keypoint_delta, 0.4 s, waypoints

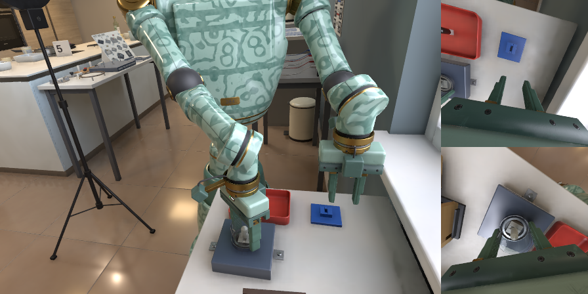R 16 441 442, 1 100 0, -48 0 88, 57. L 227 382 473, 0 100 1, 97 0 -24, 36. Base. Camera 490, -4 46 89, 100 9 0

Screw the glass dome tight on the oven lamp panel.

R497501499436500505566499496 L499500501501500499500500498 B500500500
